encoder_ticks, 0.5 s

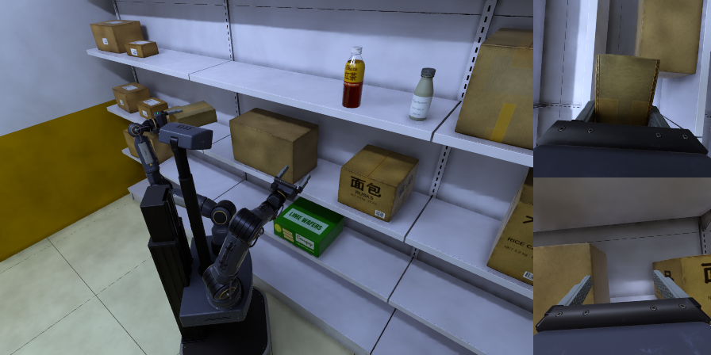R joints -28 25 26 118 2 -59 153, 418 157 1099, 66 65 38, 70 -71 0, 110. L joints -12 -67 6 56 141 -94 -111, -110 495 1260, 91 42 0, 0 0 -100, 71. Torso joints 316. Camera 230 -1009 1880, 4 83 -56, 100 -8 -5
1731,2336,2348,3393,2075,1375,3793,110,1910,1286,2121,2680,3654,979,785,71,316

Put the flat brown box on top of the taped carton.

1732,2336,2348,3393,2075,1375,3793,110,1925,1254,2113,2951,3623,1182,937,61,316
